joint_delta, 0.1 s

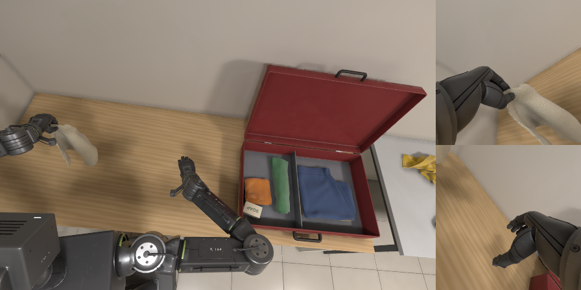R joints 101 105 -123 142 32 -39 52, 389 -322 1003, 23 3 -97, 96 15 23, 66, tips 13 0 105, 18 78 105, 3 79 105, -11 80 102, -23 80 90. L joints 114 48 -110 118 53 -64 80, 559 150 1141, 24 -1 -97, -97 4 -24, 0, tips 15 -38 101, 13 -51 105, 3 -48 105, -11 -44 102, -23 -45 92. Torso joints 786. Base. Camera 37 -314 1965, 43 -17 -89, -14 -98 12

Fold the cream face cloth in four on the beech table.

R500501501500502500499501t500500500i500500500m500500500r500500500l500500500 L502453510479507515502500t502478487i503519493m501508496r500500500l500500500 B500500500
